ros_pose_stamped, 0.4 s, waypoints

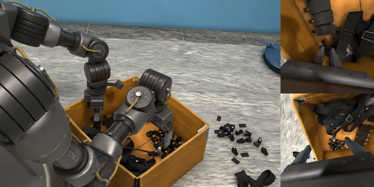R 556 -181 217, 10 0 -100, 0 100 0, 110. L 563 88 99, 0 0 -100, -66 -75 0, 21. Camera -122 -653 1064, 60 48 -64, 67 -73 8
right_pose: {position: {x: 0.5564, y: -0.1807, z: 0.2171}, orientation: {x: -0.001, y: 0.999, z: -0.001, w: 0.050}}
right_gripper: {position: 0.1100}
left_pose: {position: {x: 0.5627, y: 0.0883, z: 0.0986}, orientation: {x: -0.936, y: 0.351, z: -0.001, w: 0.002}}
left_gripper: {position: 0.0206}

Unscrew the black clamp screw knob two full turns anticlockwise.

right_pose: {position: {x: 0.5564, y: -0.1806, z: 0.2171}, orientation: {x: 0.000, y: 0.999, z: -0.001, w: 0.045}}
left_pose: {position: {x: 0.5630, y: 0.0877, z: 0.0978}, orientation: {x: -0.937, y: 0.350, z: -0.001, w: 0.002}}
left_gripper: {position: 0.0084}
